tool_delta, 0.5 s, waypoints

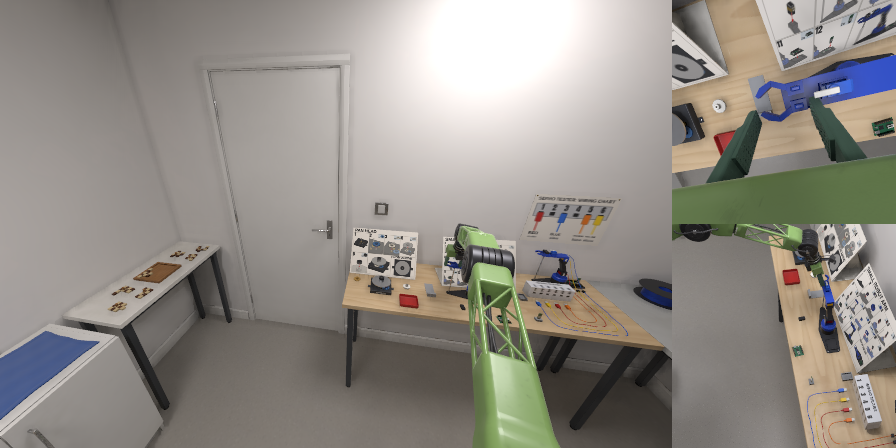R 642 763 1111, 5 95 30, 99 0 -17, 63. Base. Camera 970, 0 42 91, 100 0 0

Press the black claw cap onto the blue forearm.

R502500493500501500500 B500500500
